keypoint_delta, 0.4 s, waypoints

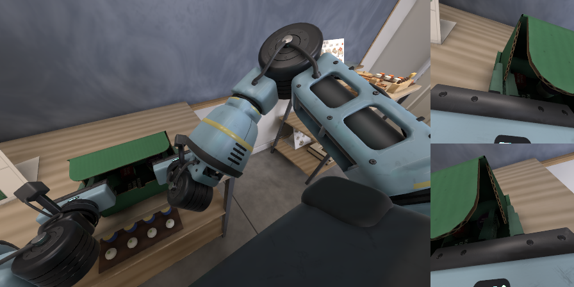R -147 332 322, -46 30 83, 88 3 48, 20. L -331 331 217, -49 30 82, 86 -3 52, 2. Base. Camera 430, 0 68 74, 100 0 0

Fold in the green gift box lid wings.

R516491471503514496503514495 L500501500495498498503498503 B500500500
